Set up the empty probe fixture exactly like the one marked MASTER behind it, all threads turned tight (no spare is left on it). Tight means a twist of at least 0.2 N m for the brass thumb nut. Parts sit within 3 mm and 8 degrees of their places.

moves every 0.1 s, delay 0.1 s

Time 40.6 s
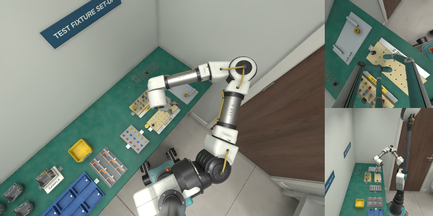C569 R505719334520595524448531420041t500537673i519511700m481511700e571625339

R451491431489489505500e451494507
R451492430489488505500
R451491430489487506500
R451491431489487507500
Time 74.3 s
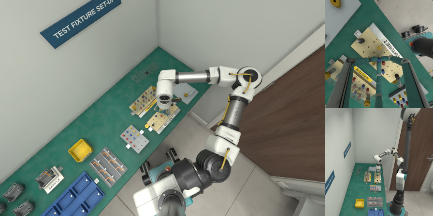C569 R501725332500600500459500409007t500490698i509505698m492505698e589640337

R499505499t500510497i487492495m513492495
R500506499501500502500i486492494m513492494
R500508499
R500510498i487492495
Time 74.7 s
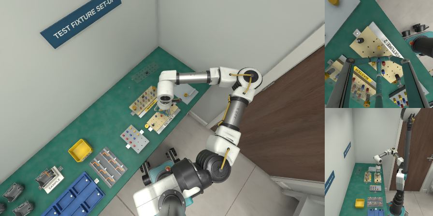C569 R501727332498600500459499409007t500490698i509505698m492505698e590641336

R500508498
Rt500509497i488493495m512493495
hold
hold
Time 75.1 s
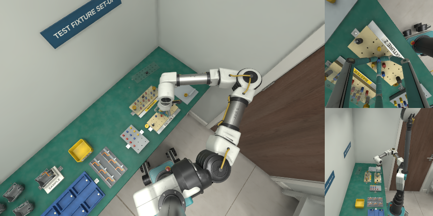C569 R501729332497600501459499409007t500490698i509505698m492505698e590642337

Rt500504499i494496498m506496498
Rt500500501i500500501m500499500
Rt500499500i501500500m499500500
Rt500499500i501501500m499501500
Rt500498499i502501499m498501499
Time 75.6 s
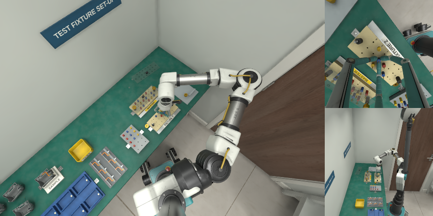C569 R501729332497600501459499409010t500488699i510506699m491505699e590642337

Rm498501500
hold
Rt500498501i502501501m498501501
R499492499i502501501m498501501
R499480499t500498501m498501501
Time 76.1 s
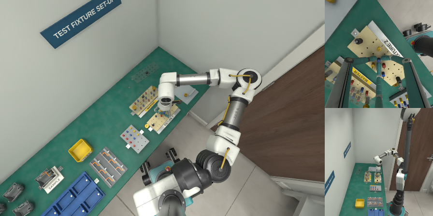C569 R501729332497600500459499409015t500485699i513507699m488507699e590642337

R493468492i501501500m498501500
R483461480
R469466464500500499500e467478511
R456478451e447478517
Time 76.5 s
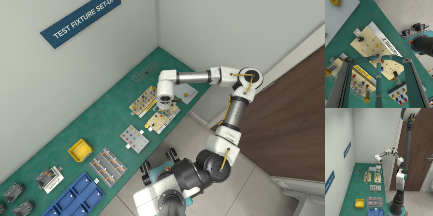C569 R498720328497600501459499409019t500484700i514508699m486508699e585637338

R449490442e430479518
R446497438499500499500e423483516
R445498437e418483510
R446499437
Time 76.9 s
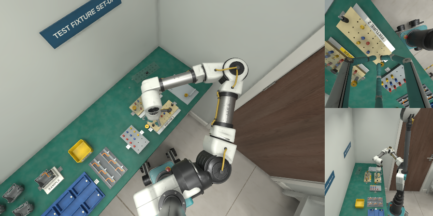C569 R482715309499600501459500409019t500484700i514508699m486508699e559629343

R446501438499500499500
R447504438
R452513443
R461526453
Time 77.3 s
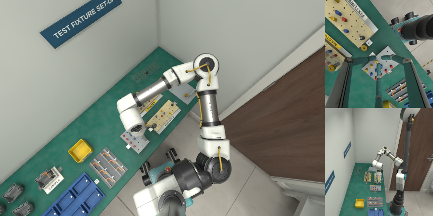C569 R464716289500600500459500409019t500484700i514508699m486508699e529626341

R474534469
R486534483
R495525494
R499514498
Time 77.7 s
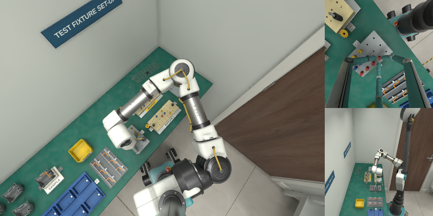C569 R456727279500600500459500409019t500484700i514508699m486508699e517631339

R501505499
hold
hold
hold
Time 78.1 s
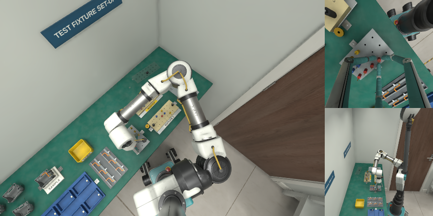C569 R456729279500600500459499409019t500484700i514508699m486508699e517632339

Rt500503500i498499500m502499500
Rt500505500i496498500m504498500
hold
Rt500502499m502499499
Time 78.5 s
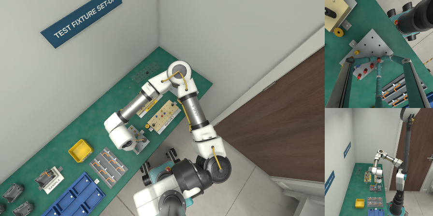C569 R456729279500600500459499409012t500488700i511507699m489506699e517632339

R499498499t500508497i491495497m508495497
R499491499m509495497
R501482502i492495497m507496498
R510474514t500507498i491494496m508495497
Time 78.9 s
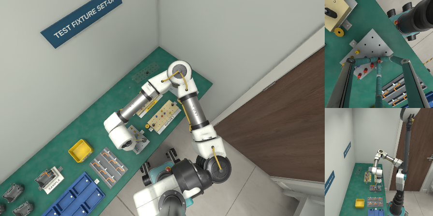C569 R457726279500600499459499409008t500491699i509506699m491505699e517631339

R522472529t500506498i492494496m507496497
R535476546i493495497
R544481557t500505499e583498512
R549486564m506497498e589502507
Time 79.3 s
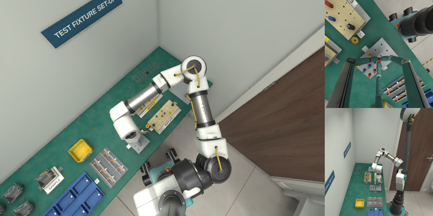C569 R466719292499600499459499409008t500490699i509506699m491505698e537628343

R550487566
R550488565501500499500i494496498
R549488566t500504498i495496498m505498498
R549488566t500504499m504498499
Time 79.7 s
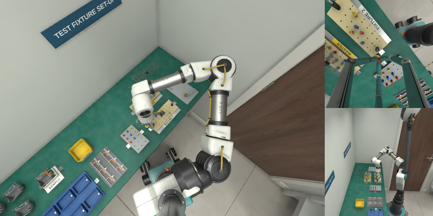C569 R484715318499600499459499409008t500490699i510506699m491505698e566631343

R549490565t500503499i496497498
R546501560t500504499i495497498e557515483
R539514552e543517486
R525527534t500503499i496497499e526516492
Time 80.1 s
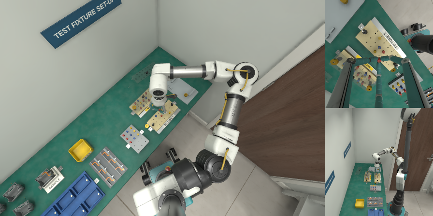C569 R497715336500600499459499409008t500490699i510506699m491506699e586636337

R512532517
R503525504
Rm503498498
Rm503498499
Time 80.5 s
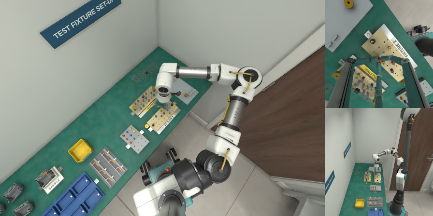C569 R501724341500600500459500409008t500490699i510506699m491505699e588640337

hold
hold
R500501499
R500503499
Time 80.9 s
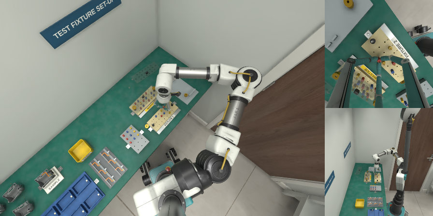C569 R501724341500600500459500409009t500490699i510506699m491506699e588640337

R500506499
R499507499
R499509499
R500510499
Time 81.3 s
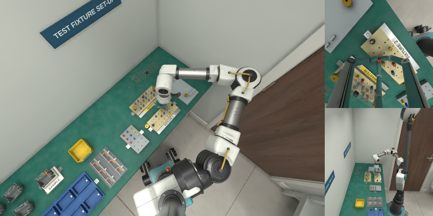C569 R501727341500600500459500409009t500490699i510506699m491506699e588641337

hold
hold
hold
Rt500502499i497498499m503499499
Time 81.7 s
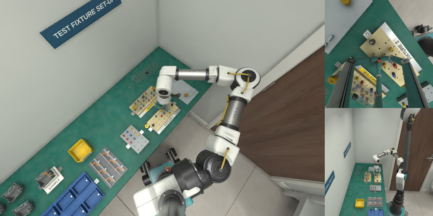C569 R501729341500600500459500409008t500490699i510506699m491505699e588642337

Rt500501500i499499500m501500500
R500500499t500499500i501500500m499500500
Rt500499500i501501500m499501500
Rt500498500i502501500m498501500
R499499499t500497500i503502500m498501500
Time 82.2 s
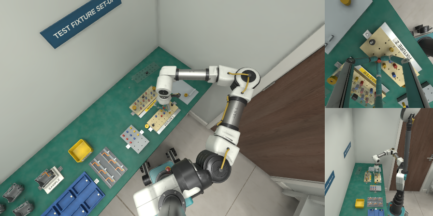C569 R501729341500600500459500409011t500489699i511507699m489506699e588642337

Rt500497500m498502500
Rt500497500m498501500
R499497498i501500500
R499487498
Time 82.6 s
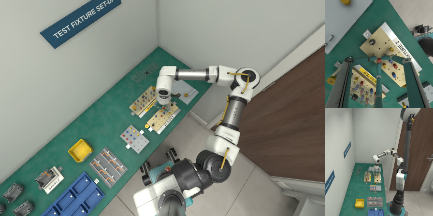C569 R501729341500600500459500409018t500484699i514508699m487508699e588642337

R497474496t500499500
R487463485500499500500
R474459472500498500500e479478505
R460467457500496500500
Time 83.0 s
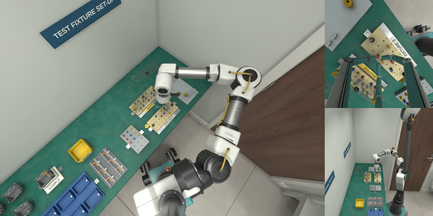C569 R497719337500600500460500408019t500483699i514508699m487508699e585638338

R452479447500495499500
R447491441500494499500
R445496439500494500500e432487513
R445499439500494501500e429487508
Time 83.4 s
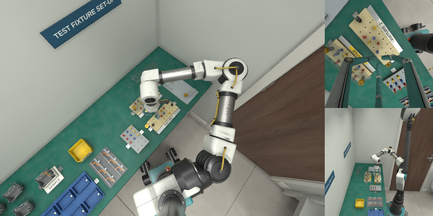C569 R481714319501600501466501406019t500483699i514508699m487508699e564631343

R446500439500494501500
R446505440500494500500
R448512442499494500500
R457526452
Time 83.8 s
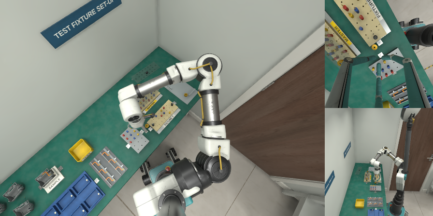C569 R463716300501600501473501404019t500483699i514508699m486508699e537628343

R469536464499497501500
R483538479
R493531490e487514501
R498519497e496508501
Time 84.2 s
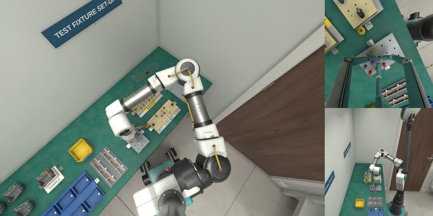C569 R455728291501600500475500403019t500483699i514508699m486508699e524634342

Re500504501
hold
hold
R500499499
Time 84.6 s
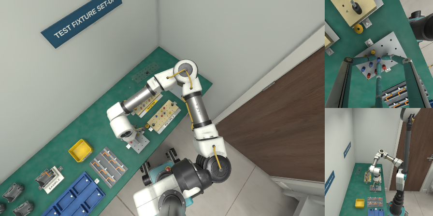C569 R455730290500600500475500403019t500483699i514508699m486508699e523634342

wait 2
Rt500502500i498499500m502499500
Rt500505500i496497500m504498500
hold
Rt500502499i496498499m503498499
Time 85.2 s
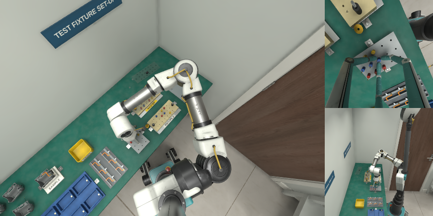C569 R455730290500600500475500403011t500488699i511506700m490506699e523634342

Rt500509497i488493495m511494496
Rt500511496i485492494m514492494
R500498499t500510497i488493495m512493495
R499490499
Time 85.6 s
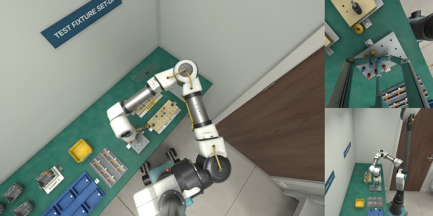C569 R455730290500600500475500403007t500490698i508505699m492505698e523634342

R500480500t500508498m511494496
R506466504500499500500i489493496
R515458512500498500500m510494496
R531462527500496500500t500507497i490494496
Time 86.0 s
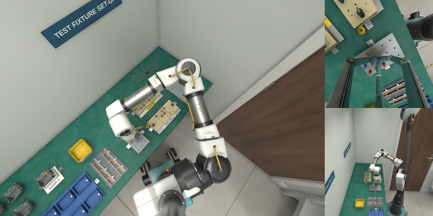C569 R457721292500600500476500403007t500490699i509505699m492505698e528629342

R545473541500494500500t500506498i491495497m508495497
R556486551500492500500i492495497m507496497
R561494555500491500500t500505498e589510500
R562498556501491499500
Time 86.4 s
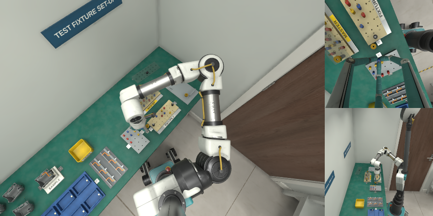C569 R474714308499600499484499401008t500489699i509505699m491505698e555630344

R562499556501491499500
R560499555501491499500t500506498m508495497
R560500555500491499500t500508498i490494496m510494497
R559507553501492499500i489493495m510494496e569519475
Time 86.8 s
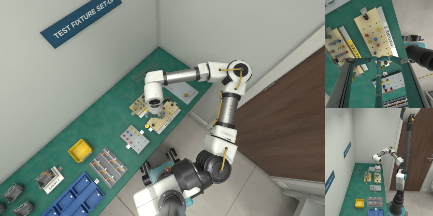C569 R494714327499600500494500400007t500489698i509505699m492505699e582635339

R554516549501493499500
R540525535501495499500i490494496
R523529521501496499500t500506498i492495497m508495497
R509523509m507496497
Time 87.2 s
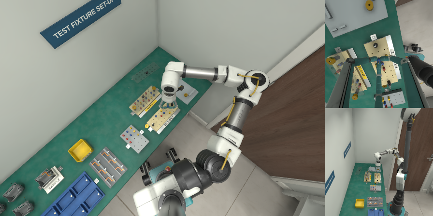C569 R508721341500600500501500400007t500489699i509505699m492505699e596642333

R502512502i493496497
Rt500505498
hold
hold
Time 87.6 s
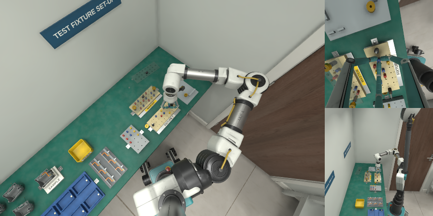C569 R509725342500600500502500400008t500489699i509505699m492505699e597643333

Rt500506498i492495497m508495497
R499499498t500507497i490494496m509494496
R499501498
R500503498t500507498
R500506498t500509497i488493495m511494495
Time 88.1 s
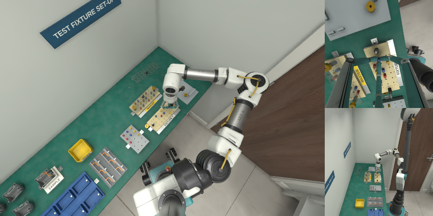C569 R509725341500600500502500400007t500489698i509505699m492505698e597644333

R500508498t500510497i487492495m513493495
R500510498
R500509499m512493495
Rt500509497i488493495
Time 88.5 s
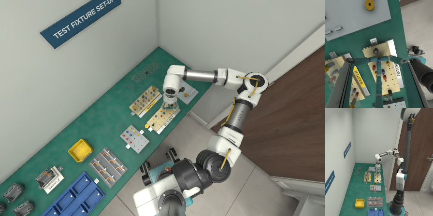C569 R510728341500600500502500400007t500490698i509505699m492505698e597645333

hold
Rt500508498i489493496m511493496
hold
Rm510494496
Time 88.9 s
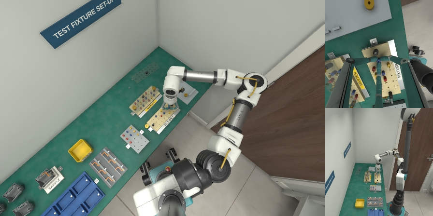C569 R510729341500600500502500400007t500489699i509505699m492505698e597645333

Rt500506498i492495497m508496497
Rt500502499i497498499m503498499
Rt500499500i501500500m499500500
Rt500499500i501501500m499501500
Rt500498500i502501500m499501500
Rt500498500i502501500m498501500
Rt500498500
Ri502501500m498501500
R499497498i502501500
R497487497
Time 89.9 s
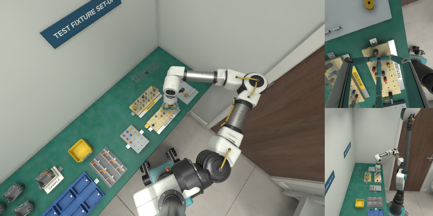C569 R510729341500600500502500400015t500485699i512507699m488507699e597645333

R493476493m499501500
R480467481t500499500e486484506
R466465468500500500500i501501500m498501500e473478512
R452473455
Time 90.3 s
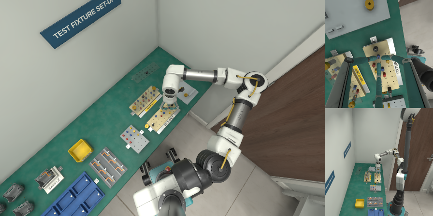C569 R506722338500600500502500400017t500485699i513508699m487508699e592640335

R444482448t500499501m499500501
R441491443
R440494443e427484518
R440495443
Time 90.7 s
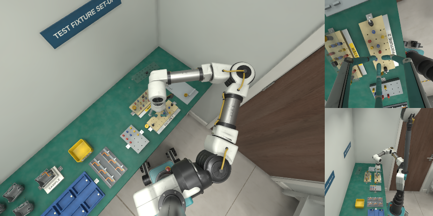C569 R488716321500600501502501400020t500484700i514508699m486508700e570634342

R440495443499501501500
R440495443
R441496443e420491496
R441498443e420491490
